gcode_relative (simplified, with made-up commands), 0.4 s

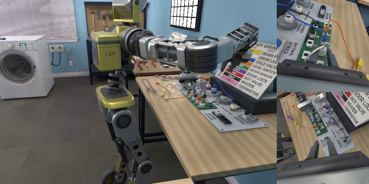R 415 -321 274, 26 52 -81, 90 -44 0, 28. L 461 -34 47, -15 -76 -64, -98 20 -1, 28. Base. Camera -287 -957 515, 35 85 -39, 92 -38 0

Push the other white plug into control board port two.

T2 G91 G1 X2.1 Y9.6 Z9.2 A5.7 B-0.7 C0.0 S28.0
